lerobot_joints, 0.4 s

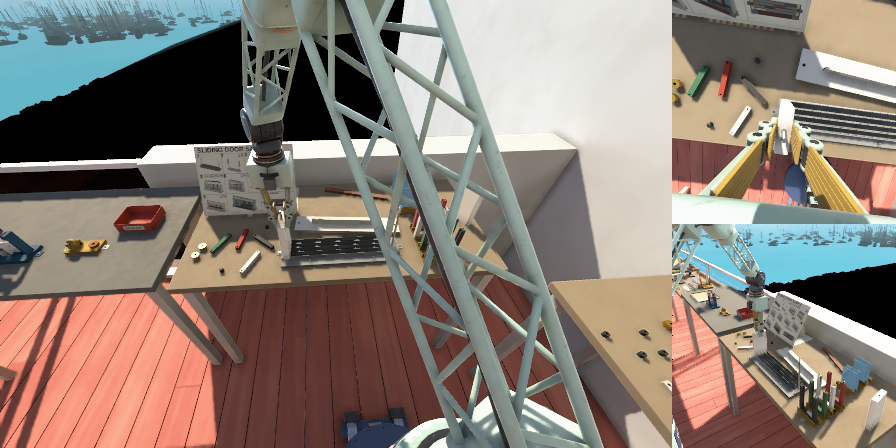R joints -27 40 101 0 40 27, 728 351 177, 0 0 -100, 0 -100 0, 25. Torso joints 149. Base. Camera 62 204 783, 72 -5 -69, -7 -100 0
{"j1.pos": -26.7, "j2.pos": 39.6, "j3.pos": 100.9, "j4.pos": -0.2, "j5.pos": 39.7, "j6.pos": 27.0, "grip.pos": 14, "t1.pos": 148.7, "forward.pos": 0.0, "left.pos": 0.0, "turn_left.pos": 0.0}

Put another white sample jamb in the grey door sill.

{"j1.pos": -26.7, "j2.pos": 39.6, "j3.pos": 101.1, "j4.pos": -0.2, "j5.pos": 39.4, "j6.pos": 27.0, "grip.pos": 22, "t1.pos": 148.6, "forward.pos": 0.0, "left.pos": 0.0, "turn_left.pos": 0.0}
